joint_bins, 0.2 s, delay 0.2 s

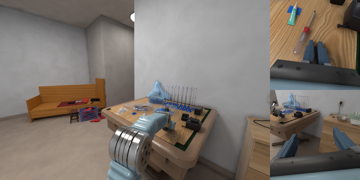R joints -18 -55 -11 134 20 27 116, 316 -256 170, 90 44 -7, 44 -86 26, 94. L joints -36 23 -52 85 3 26 174, 676 352 21, 75 14 -65, 18 -98 0, 13. Torso joints 240. Camera 37 66 420, 69 70 -18, 71 -70 0

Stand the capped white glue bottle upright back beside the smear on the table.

128 128 128 128 128 128 128 255 144 122 146 127 143 131 98 7 128
